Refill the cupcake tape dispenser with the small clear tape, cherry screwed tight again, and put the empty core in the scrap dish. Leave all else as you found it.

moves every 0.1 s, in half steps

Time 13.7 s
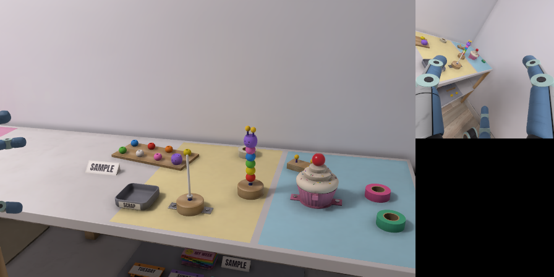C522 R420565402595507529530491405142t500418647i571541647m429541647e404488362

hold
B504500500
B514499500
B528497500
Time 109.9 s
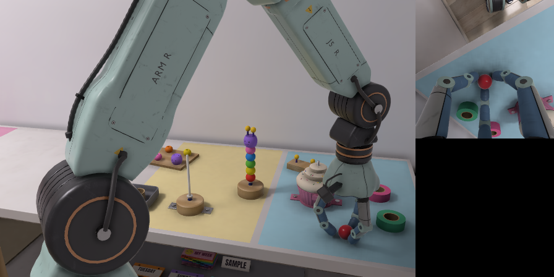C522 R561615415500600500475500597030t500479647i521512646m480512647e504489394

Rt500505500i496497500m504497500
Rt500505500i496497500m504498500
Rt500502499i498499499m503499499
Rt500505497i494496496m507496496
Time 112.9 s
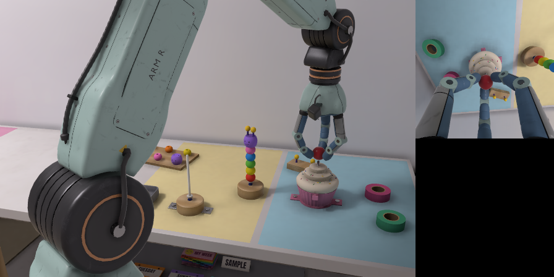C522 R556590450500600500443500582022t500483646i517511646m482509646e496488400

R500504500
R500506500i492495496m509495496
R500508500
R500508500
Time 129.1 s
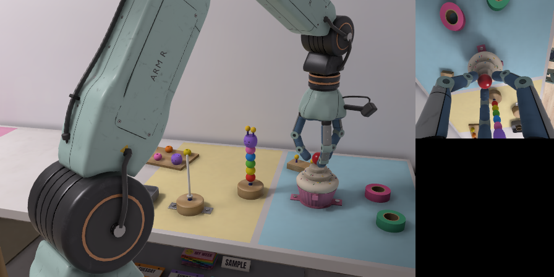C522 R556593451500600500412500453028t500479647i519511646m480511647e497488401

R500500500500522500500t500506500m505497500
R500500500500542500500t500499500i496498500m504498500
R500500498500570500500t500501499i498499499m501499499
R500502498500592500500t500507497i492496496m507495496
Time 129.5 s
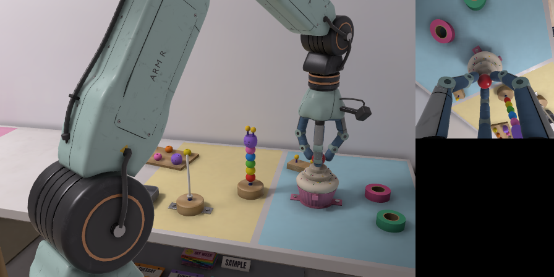C522 R556593451500600500400500491024t500480647i518509647m483510647e497488401

R500502500500604500500t500513494i486493492m513492492
R500500500500606502500t500515493i483491491m517489490
R500500500500604502500
R500500500500604500500
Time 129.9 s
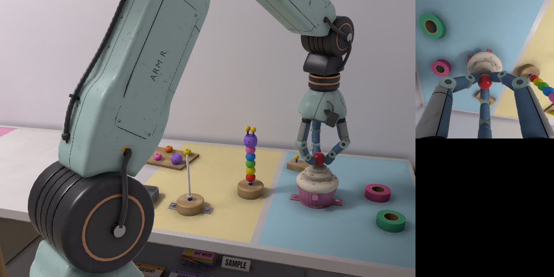C522 R556593451500600500423500564021t500482646i516509646m484510646e497488401

R500500500500604500500
R500500500500604502500
R500500500500604502500
R500500500500606500500
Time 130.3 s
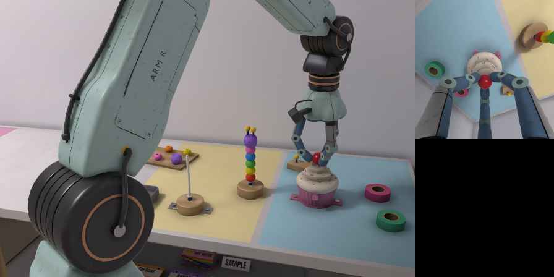C522 R556593451500600500490500600021t500482646i517509646m484510646e497488401

R500500500500606500500
R500500500500606502500
R500500500500606502500
R500500500500604500500
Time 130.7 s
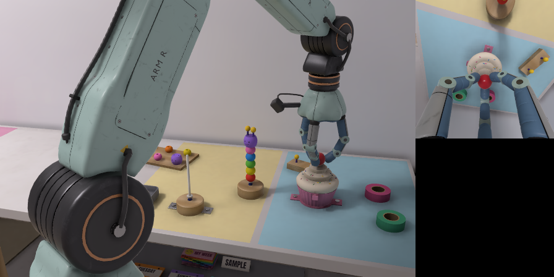C522 R556593451500600500564500577021t500482646i517509646m484510646e497488401

R500500500500604500500
R500500500500606500500
R500500500500606500500
R500500500502606500500i483492491m515488491
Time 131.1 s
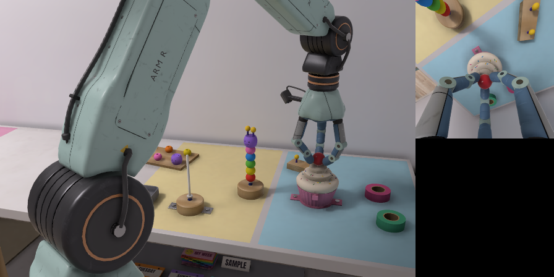C522 R556593451500600499600500509021t500482646i517509646m484510646e497488401

R500500500502604500500
R500500500500604502500
R500500500500604502500
R500500500500604500500
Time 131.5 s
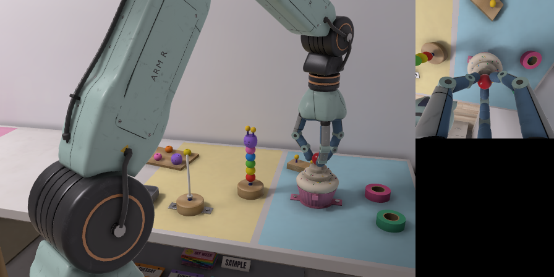C522 R556593451500600500577500436021t500482646i516509646m483509646e497489401

R500500500500606500500
R500500500500606500500
R500500498500604500500
R500500500500604500500
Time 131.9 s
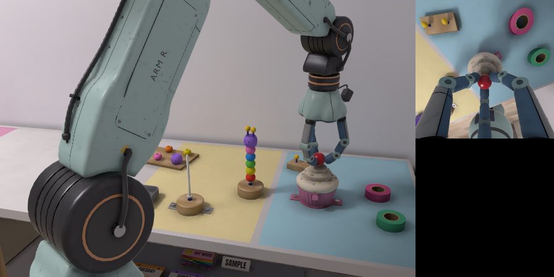C522 R556593451500600500509500400021t500481646i516509646m483509646e497488401

R500500500500604500500
R500500500500602500500
R500500500500586500500
R500500500500564500500
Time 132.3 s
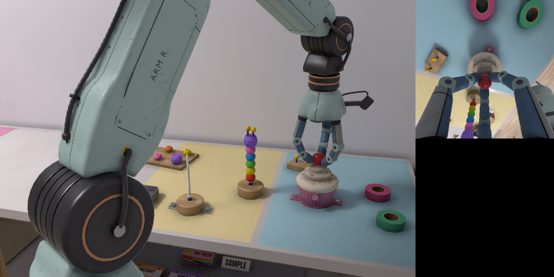C522 R556593451500600500444500417021t500481646i516509646m483509646e497489401

R500500500500534500500
R500500500500510500500
hold
hold
